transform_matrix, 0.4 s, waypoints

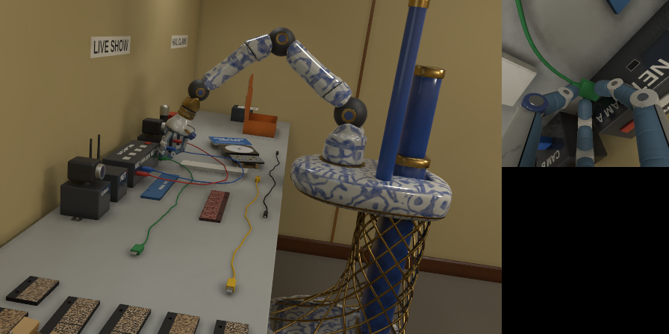R 672 45 51, 38 8 -92, 90 22 39, 17, tips 0 -17 149, 22 8 146, -8 4 146. Base. Camera 254 1697 508, 7 -96 -27, -99 -10 12
matrix: -0.230 0.896 0.381 0.672 0.973 0.216 0.079 0.045 -0.012 0.389 -0.921 0.051; gripper: 0.017; thumb: 0.000 -0.017 0.149; index: 0.022 0.008 0.146; middle: -0.008 0.004 0.146
base: 0.000 0.000 0.000

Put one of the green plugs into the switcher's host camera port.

matrix: -0.220 0.859 0.462 0.692 0.975 0.204 0.086 0.050 -0.020 0.470 -0.883 0.051; gripper: 0.006; thumb: 0.000 0.014 0.136; index: 0.015 0.019 0.147; middle: -0.008 0.005 0.146
